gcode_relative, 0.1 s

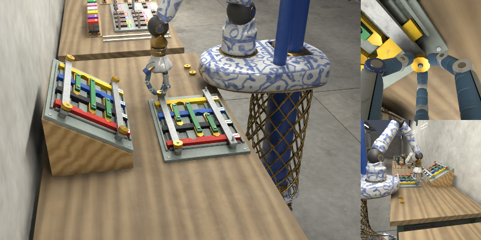R 409 166 55, -1 1 -100, 38 -92 -1, 22, tips 0 -19 146, 15 10 146, -15 12 146. Base. Camera 597 1616 784, -15 -85 -51, -98 18 0

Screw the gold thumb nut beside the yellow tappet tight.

G91 G1 X0.0 Y0.4 Z-0.1 A0.1 B0.1 C-6.6 S6.8
